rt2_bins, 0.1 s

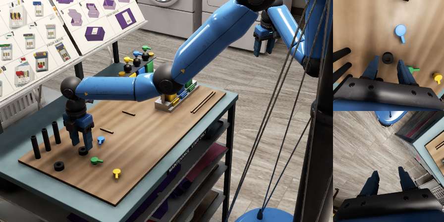R 301 -336 165, 14 -8 -99, 48 88 -1, 53. L 567 472 54, -1 0 -100, -99 -10 1, 50. Base. Camera -419 1220 941, 53 -66 -54, -79 -61 -3

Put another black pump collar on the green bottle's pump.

0 128 128 128 128 128 128 111 128 128 128 128 128 128 120 128 128 128
